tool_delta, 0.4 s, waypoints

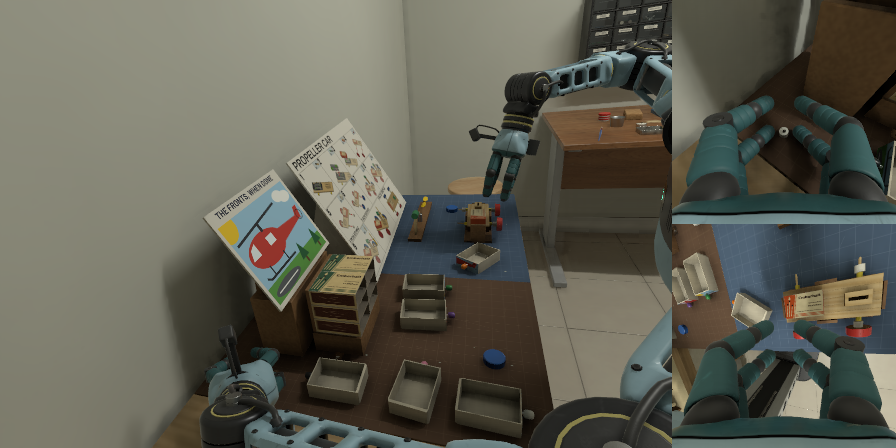R 308 336 797, -34 91 -22, 42 36 84, 19, tips 19 -18 131, 19 18 131, -19 18 131, -19 -18 131. L -196 422 441, -25 43 87, 96 0 28, 20, tips 19 18 131, 19 -18 131, -19 -18 131, -19 18 131. Base. Camera 450, -6 41 91, 99 14 0

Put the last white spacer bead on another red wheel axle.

R500500500500500500501i500501500 L500500500500500500489t500495499i500506499m500505499r500494499 B500500500
